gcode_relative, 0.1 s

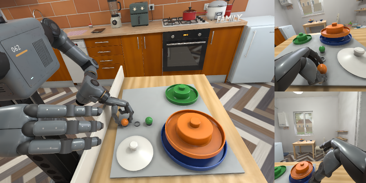R 427 -356 348, 54 54 -64, 84 -37 40, 96, tips 17 -13 122, 29 106 123, 6 107 125, -18 107 121. L 449 -77 33, 17 -42 -89, -94 -34 -2, 33, tips 17 -18 124, 26 -70 125, 6 -65 124, -13 -40 67. Camera 565 -531 531, -7 81 -59, 99 1 -10

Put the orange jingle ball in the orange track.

T2 G91 G1 X0.0 Y0.0 Z0.0 A0.0 B0.0 C0.0 S17.0
T2 M100 (thumb) -0.1 -5.4 0.1
T2 M100 (index) 0.1 2.3 0.0
T2 M100 (middle) 0.0 -2.2 0.2
T2 M100 (ring) 0.0 0.0 -1.3
